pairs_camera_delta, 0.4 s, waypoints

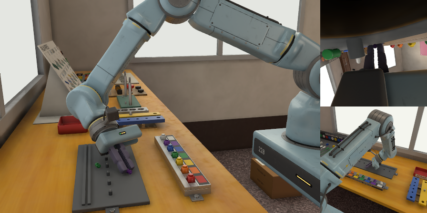R -79 132 701, 51 76 -40, 75 -17 63, 8. Base. Camera 321, -1 -97 -24

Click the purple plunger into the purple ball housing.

position x=+4 y=-15 z=+2 rotation rx=-5.4 ry=-10.6 rz=+6.0 grip=-8 | base forward=+0 left=+0 turn_left=+0.0
